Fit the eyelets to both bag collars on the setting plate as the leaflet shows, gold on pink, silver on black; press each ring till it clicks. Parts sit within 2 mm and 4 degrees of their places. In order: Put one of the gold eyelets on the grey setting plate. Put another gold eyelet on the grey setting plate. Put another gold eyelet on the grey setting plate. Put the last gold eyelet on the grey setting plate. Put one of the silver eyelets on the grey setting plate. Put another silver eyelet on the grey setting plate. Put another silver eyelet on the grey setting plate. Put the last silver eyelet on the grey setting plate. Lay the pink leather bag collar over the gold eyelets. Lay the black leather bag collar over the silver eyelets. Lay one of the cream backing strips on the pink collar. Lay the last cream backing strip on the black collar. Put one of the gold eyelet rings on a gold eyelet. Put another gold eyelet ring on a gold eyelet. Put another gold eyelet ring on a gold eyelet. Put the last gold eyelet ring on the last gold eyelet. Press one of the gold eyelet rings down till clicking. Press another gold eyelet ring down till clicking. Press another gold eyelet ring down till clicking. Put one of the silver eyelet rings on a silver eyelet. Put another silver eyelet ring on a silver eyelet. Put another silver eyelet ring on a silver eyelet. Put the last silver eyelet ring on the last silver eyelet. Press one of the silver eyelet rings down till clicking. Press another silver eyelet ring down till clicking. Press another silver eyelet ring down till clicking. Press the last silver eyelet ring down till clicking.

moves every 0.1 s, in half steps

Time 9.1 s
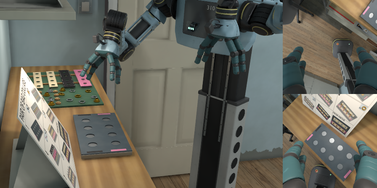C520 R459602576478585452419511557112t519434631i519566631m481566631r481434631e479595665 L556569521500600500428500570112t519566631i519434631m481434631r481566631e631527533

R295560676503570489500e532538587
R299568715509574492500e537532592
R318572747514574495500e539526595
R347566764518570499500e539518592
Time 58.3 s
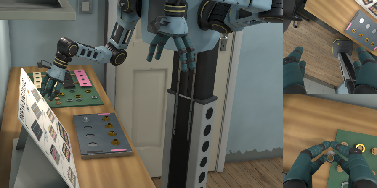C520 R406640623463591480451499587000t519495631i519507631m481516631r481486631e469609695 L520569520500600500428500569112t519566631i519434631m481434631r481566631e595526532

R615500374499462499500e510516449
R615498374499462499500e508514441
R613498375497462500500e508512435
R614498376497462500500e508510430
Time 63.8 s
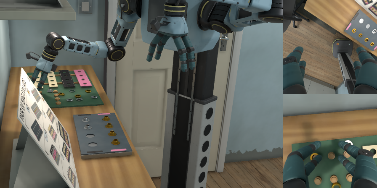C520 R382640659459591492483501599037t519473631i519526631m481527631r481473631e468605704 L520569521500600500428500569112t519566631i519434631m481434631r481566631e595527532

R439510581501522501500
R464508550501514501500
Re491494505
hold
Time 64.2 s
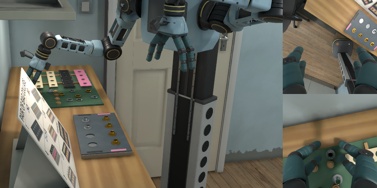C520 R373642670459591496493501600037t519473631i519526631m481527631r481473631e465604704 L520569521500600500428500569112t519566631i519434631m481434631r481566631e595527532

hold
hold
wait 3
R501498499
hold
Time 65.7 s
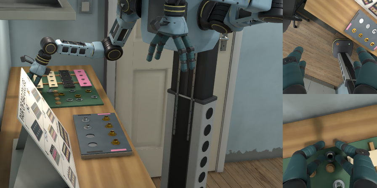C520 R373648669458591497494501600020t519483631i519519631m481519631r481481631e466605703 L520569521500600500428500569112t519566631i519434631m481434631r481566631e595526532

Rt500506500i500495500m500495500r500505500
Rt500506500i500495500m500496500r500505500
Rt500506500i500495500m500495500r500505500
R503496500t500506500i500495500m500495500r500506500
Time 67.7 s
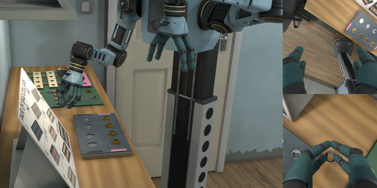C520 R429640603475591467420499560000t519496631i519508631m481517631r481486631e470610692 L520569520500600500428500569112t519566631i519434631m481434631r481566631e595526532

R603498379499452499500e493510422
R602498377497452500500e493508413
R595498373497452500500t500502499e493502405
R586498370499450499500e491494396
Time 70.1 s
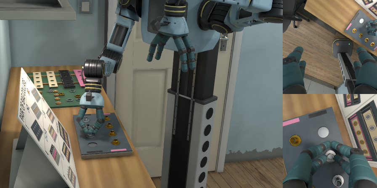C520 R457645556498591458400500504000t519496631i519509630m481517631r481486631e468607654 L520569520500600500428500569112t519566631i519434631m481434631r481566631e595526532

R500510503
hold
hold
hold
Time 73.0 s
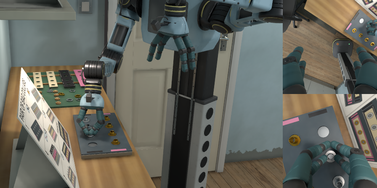C520 R457646556498591458400500504000t519495631i519509630m481517631r481487631e468607654 L520569520500600500428500569112t519566631i519434631m481434631r481566631e595526532

R498494504t500478501i500518501m500509500r500487501
R495478513500502500500t500482500m500511500r500487500
R488462528500508500500m500510500r500490500
R469464567499520499500m500504500r500496500
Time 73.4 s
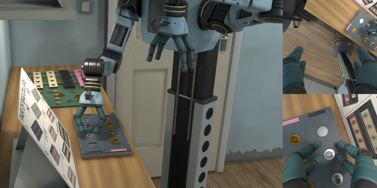C520 R456643557498591458400500506036t519473631i519526631m481526631r481474631e467607655 L520569520500600500428500569112t519566631i519434631m481434631r481566631e595526532

R451474603500534500500t500500499i500501500e493520583
R435488632500542500500t500501500e496520607
R427496645500548500500e500514615
R423500649500548500500
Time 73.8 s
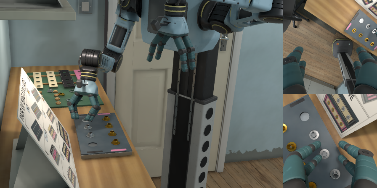C520 R446640577489590459404501528037t519473631i519527631m481527631r481473631e467611672 L520569520500600500428500569112t519566631i519434631m481434631r481566631e595526532

R422500647501550501500
R422500647503550500500
R422500647503550500500
R422502647503550500500
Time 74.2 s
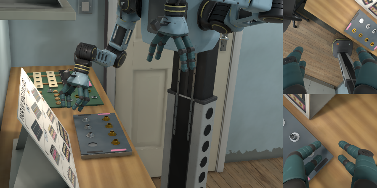C520 R432640602478591464416501554037t519474631i519527631m481527631r481473631e470610691 L520569520500600500428500569112t519566631i519434631m481434631r481566631e595527532

R420502649501550501500e525476591
R420500649501550501500
R422500647501550501500
R422500647503550500500
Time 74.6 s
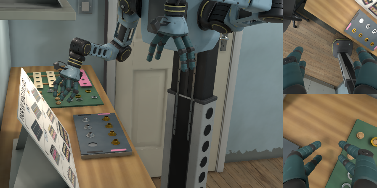C520 R418640627469591471435501576037t519474631i519527631m481527631r481473631e475606707 L520569521500600500428500569112t519566631i519434631m481434631r481566631e595527532

R422500647503550500500
R420500649503550500500e526482539
R420500649501550501500e520484530
R423502646501550501500e513488523
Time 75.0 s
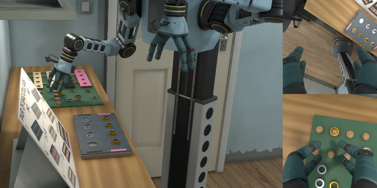C520 R404640652462591482460501591037t519474631i519527631m481527631r481473631e480603714 L520569520500600500428500569112t519566631i519434631m481434631r481566631e595527532

R428504636501546501500e507492513
R440510614503538500500e501496507
R455512586503530500500e499498501
R473510553
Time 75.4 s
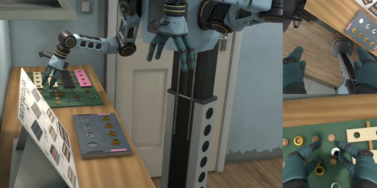C520 R393641673459591491482501598037t519474631i519527631m481527631r481473631e481602716 L520569521500600500428500569112t519566631i519434631m481434631r481566631e595526532

R489504527501510501500
hold
hold
hold
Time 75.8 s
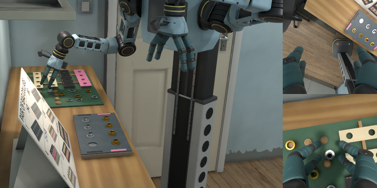C520 R392642676459591494486501599037t519474631i519527631m481527631r481473631e481602715 L520569521500600500428500569112t519566631i519434631m481434631r481566631e595526532

hold
hold
hold
R503500500
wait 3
R500510500t500505500i500494500m500495500r500505500
R501522499
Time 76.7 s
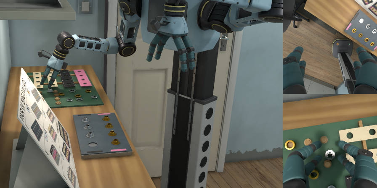C520 R392643676459591494486500599032t519476631i519524631m481525631r481475631e481602715 L520569521500600500428500569112t519566631i519434631m481434631r481566631e595526532

R501530499t500505500i500494500m500495500r500505500
R503530500t500505500i500494500m500495500r500505500
R501524501t500505500i500494500m500495500r500505500
R501516501t500505500i500494500m500495500r500505500
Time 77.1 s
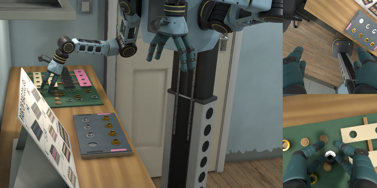C520 R392648676459591494486500599019t519482631i519517631m481519631r481481631e482603714 L520569521500600500428500569112t519566631i519434631m481434631r481566631e595526532

R501508501t500505500i500494500m500495500r500505500
Rt500505500i500494500m500495500r500505500
Rt500505500i500494500m500495500r500505500
R503496500t500505500i500494500m500495500r500506500
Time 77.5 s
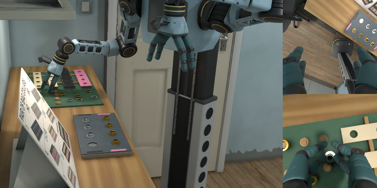C520 R392648676458591494486500599006t519488631i519511631m481516632r481484632e483603714 L520569521500600500428500569112t519566631i519434631m481434631r481566631e595526532

R506478495500498500500t500505500i500494500m500500499r500501500
R512456481500492500500t500505500i500494499m500500499r500500499
R533450444500480500500t500505500i500496500m500500499e495494510
R557458406500466500500t500501499i500497499m500495499r500506498e494496505
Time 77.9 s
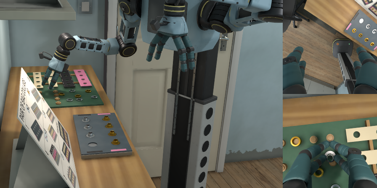C520 R395642670459591491479500598000t519493632i519507632m481517631r481484631e482602715 L520569521500600500428500569112t519566631i519434631m481434631r481566631e594526532

R576474377500456500500t500504497i500492496m500490497r500511496e494500500
R582486363500450500500t500501498i500495497m500493498r500508498e488506490
R585496357499446499500t500502499r500507498e481510482
R587498356499446499500e471514472
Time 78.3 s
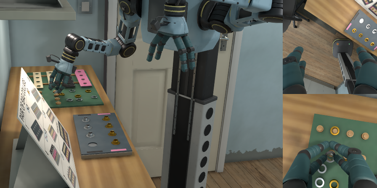C520 R409640646463591480452499588000t519492630i519505631m481516631r481486631e480603713 L520569520500600500428500569112t519566631i519434631m481434631r481566631e594526532

R588500354499446499500e466516463
R587500356499446499500e462520451
R587500356497446500500e460522439
R587498356497446500500
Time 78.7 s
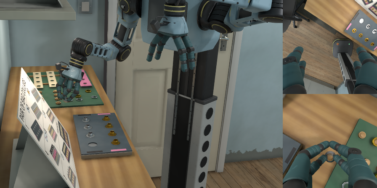C520 R424640621471591470427499569000t519492630i519505631m481516631r481486631e474606705 L520569520500600500428500569112t519566631i519434631m481434631r481566631e594526532

R587498356499446499500
R587498353499444499500
R587498353499444499500
R584498353497444500500
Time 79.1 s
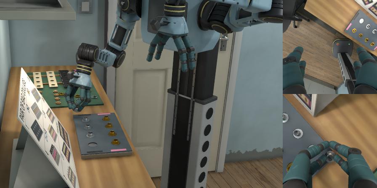C520 R439640595482591463409499542000t519492630i519505631m481516631r481486631e468610689 L520569520500600500428500569112t519566631i519434631m481434631r481566631e595527532

R580496351496446498500
R574496348496446498500
R569496345499444499500
R562496344499444499500
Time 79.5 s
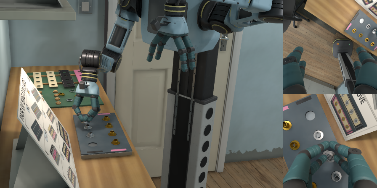C520 R451640568495591459401500511000t519492630i519505631m481516631r481486631e466610667 L520569520500600500428500569112t519566631i519434631m481434631r481566631e595527532

R556496346497446500500e485452361
R552496353497448500500
R544498377497456500500
R533498406497466500500
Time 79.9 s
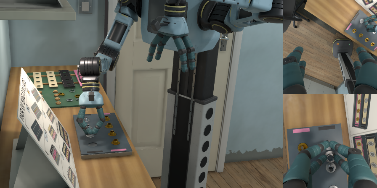C520 R460641544508591460402501482000t519492630i519505631m481516631r481486631e464601644 L520569520500600500428500569112t519566631i519434631m481434631r481566631e595526532

R520498445
R509498478497490500500
R502498496
hold
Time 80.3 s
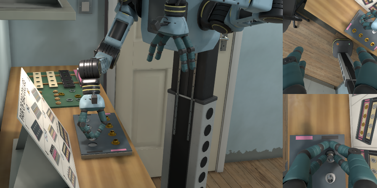C520 R462640539510591460403500476000t519492630i519505631m481516631r481486631e465597637 L520569520500600500428500569112t519566631i519434631m481434631r481566631e595526532

Rt500501499
hold
R500504503
R501514504
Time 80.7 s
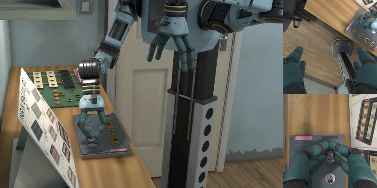C520 R462641539510591460403500476000t519492630i519505630m481516631r481486631e465597637 L520569520500600500428500569112t519566631i519434631m481434631r481566631e595526532

R501522504
R501526504t500503500
R500524503
R500520503
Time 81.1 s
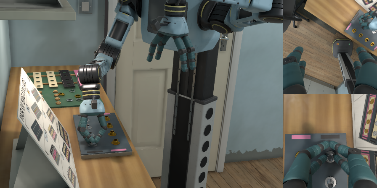C520 R462645539510591460403501476000t519492631i519505630m481516631r481486631e466597638 L520569520500600500428500569112t519566631i519434631m481434631r481566631e595526532

R500512503t500502499
hold
hold
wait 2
Rt500501499
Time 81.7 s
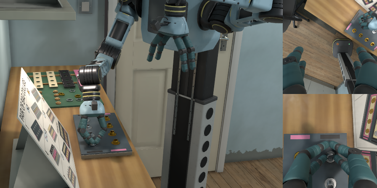C520 R462646539510591460403500476000t519492630i519505630m481516631r481486631e466597637 L520569520500600500428500569112t519566631i519434631m481434631r481566631e595526532

hold
hold
hold
hold
hold
Rt500503499
hold
hold
Rt500502500
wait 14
Rt500501499
hold
hold
Rt500502499
hold
hold
Rt500498500i500501500m500497499r500503499
R500502503t500484502i500516502m500509501r500490501
R500500503t500474501i500531501m500521500r500477500
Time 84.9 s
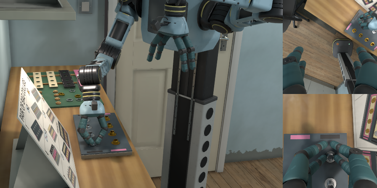C520 R462646539510591460403500476012t519484632i519512632m481518631r481484631e466597637 L520569520500600500428500569112t519566631i519434631m481434631r481566631e595526532

R498498504t500471500i500533500m500524500r500474500
R498486510t500481499m500524499r500475499
R495468521i500512499m500518498r500482498
R485460555501500501500m500507500r500494500
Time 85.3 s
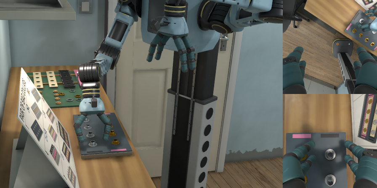C520 R462643541510591460403500476063t519460631i519540631m481544630r481456631e465598639 L520569520500600500428500569112t519566631i519434631m481434631r481566631e595526532

R470468597507500502500m500500501r500501500
R456482632510500502500m500496501
R448494653513498502500e461532613
R437500655513498502500e458522619
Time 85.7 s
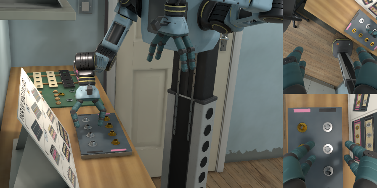C520 R454640563509593464403500476064t519460631i519540631m481541631r481459631e461604654 L520569520500600500428500569112t519566631i519434631m481434631r481566631e595526532

R421500650513498502500
R406500640513498502500
R392500631513498502500
R387500628513498502500
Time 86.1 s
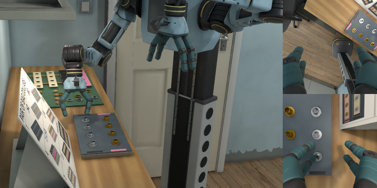C520 R438640586508595470403500475064t519460631i519540631m481541631r481459631e453605673 L520569520500600500428500569112t519566631i519434631m481434631r481566631e595527532

R387500628511500503500
R392500634511500503500
R401500640511498503500
R409500646513498502500
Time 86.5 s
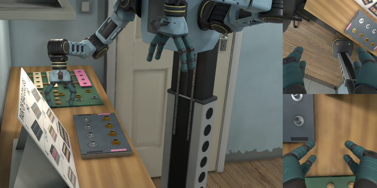C520 R420640609507597475403500474064t519460631i519540631m481541631r481459631e448600689 L520569520500600500428500569112t519566631i519434631m481434631r481566631e595527532

R420500652513498502500
R433498656511500503500
R445498661511500503500
R461498666511498503500
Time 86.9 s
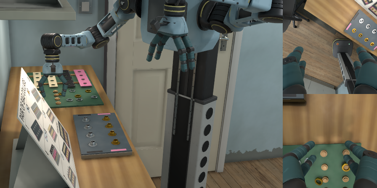C520 R408640636505598481403500474064t519460631i519540631m481541631r481459631e448592707 L520569521500600500428500569112t519566631i519434631m481434631r481566631e595527532

R473498667513498502500
R486498669514498503500
R497500670513500505500
R509500670511500503500
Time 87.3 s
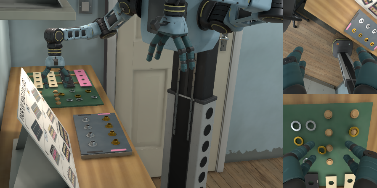C520 R406640665504599486404500473064t519460631i519540631m481541631r481459631e456584724 L520569521500600500428500569112t519566631i519434631m481434631r481566631e595527532

R520500670513500502500
R530498669513498502500
R537500668514498503500e605490539
R547500667513500502500e613504521
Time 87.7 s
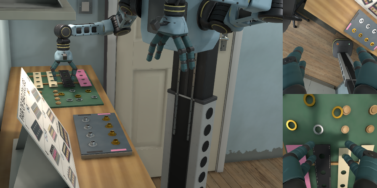C520 R410640693502600492404500472064t519460631i519540631m481541631r481459631e474581734 L520569521500600500428500569112t519566631i519434631m481434631r481566631e595527532

R554500666513500502500e616520501
R560502660513500502500e612528485
R564508654e601524479
R561514632510500502500e581522476
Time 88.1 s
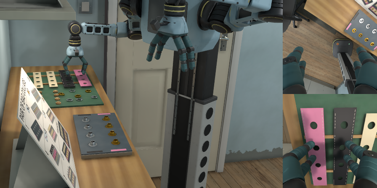C520 R420640720500600497404499472064t519460631i519540631m481541631r481459631e493585733 L520569521500600500428500569112t519566631i519434631m481434631r481566631e594526532

R550520604508500500500e559514481
R534520569
hold
R508506514
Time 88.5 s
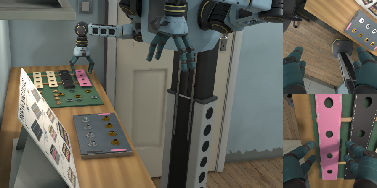C520 R425643731500600499404500472064t519460631i519540631m481541631r481459631e501587730 L520569521500600500428500569112t519566631i519434631m481434631r481566631e594526532

hold
hold
R501502501
R501510501
R501520501503500500500
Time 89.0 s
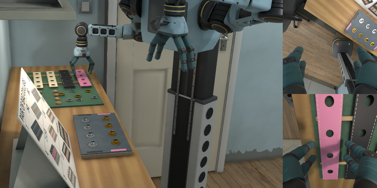C520 R425644731500600500404500472064t519460631i519540631m481541631r481459631e501587730 L520569521500600500428500569112t519566631i519434631m481434631r481566631e594526532

R503526500
R503526500
R501522501
R501516501
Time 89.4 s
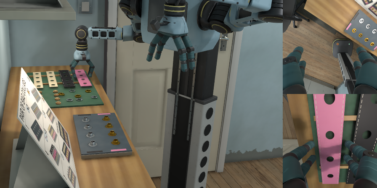C520 R425648731501600501404501472064t519460631i519540631m481541631r481459631e501588730 L520569521500600500428500569112t519566631i519434631m481434631r481566631e594527532

hold
hold
hold
Rt500505500i500495500m500495500r500505500
hold
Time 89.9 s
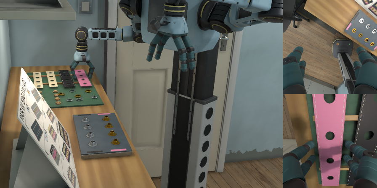C520 R425649732501600501404501472063t519460631i519540631m481540631r481460631e501588729 L520569521500600500428500569112t519566631i519434631m481434631r481566631e594527532

Rt500505500r500505500
Rt500505500i500495500m500495500r500505500
Rt500505500i500495500m500495500r500505500
Rt500505500i500495500m500495500r500505500
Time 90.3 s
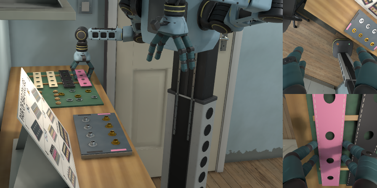C520 R425649732501600501404501472051t519467631i519534631m481535631r481466631e501588729 L520569521500600500428500569112t519566631i519434631m481434631r481566631e594526532

Rt500499500i500500499m500495500r500505500
Rt500499500m500500499r500505500
Rt500503499i500495499m500495499
Rt500507499i500490499m500490498r500508499
hold
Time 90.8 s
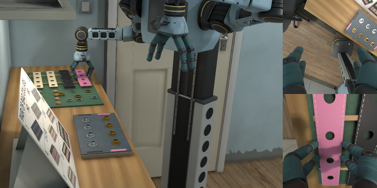C520 R425649732500600501404501472047t519469630i519532631m481532631r481469631e501588729 L520569521500600500428500569112t519566631i519434631m481434631r481566631e594526532

Rt500506500i500491499r500508499
Rt500506500i500491499m500492499r500509499
Rt500506499i500491499m500491499r500509498
Rt500506499i500490498m500490498r500510498
Rt500507498i500489497m500489497r500511497
Rt500508498i500487497m500487497r500513497
